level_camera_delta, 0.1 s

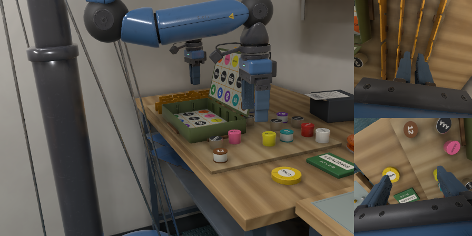R 169 239 766, 0 100 0, -9 0 100, 94. L 55 278 1322, 0 100 0, -32 0 95, 14. Base. Camera 376, -2 31 95, 100 6 0

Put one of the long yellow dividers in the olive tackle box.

R500500500 L499523501500500500500 B500500500
